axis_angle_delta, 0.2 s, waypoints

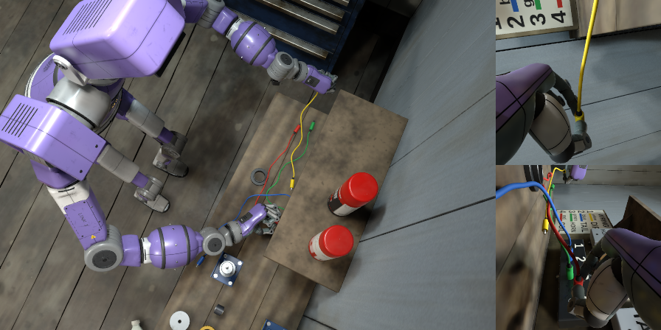R 585 -63 65, 86 21 -47, -4 94 35, 2, tips 17 35 107, 18 57 109, 6 46 62, -10 43 55. L 544 473 46, 36 78 -52, -91 41 0, 2, tips 19 -33 107, 21 -55 109, 6 -45 62, -11 -43 56. Base. Camera 538 -286 1320, -9 26 -96, 90 43 3

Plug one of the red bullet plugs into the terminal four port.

right position: 0.5 0.1 -0.8; rotation: -0.60 0.12 -0.79 0.1; gripper: 0.0; thumb: 0.1 1.2 -0.7; index: 0.2 -1.1 -0.7; middle: 0.0 0.0 0.0; ring: 0.0 0.0 0.0
left position: 0.0 0.0 0.0; gripper: 0.0; thumb: 0.1 -0.9 -0.5; index: 0.0 1.3 -0.9; middle: 0.0 0.0 0.0; ring: 0.0 0.0 0.0
base: 0.0 0.0 0.0
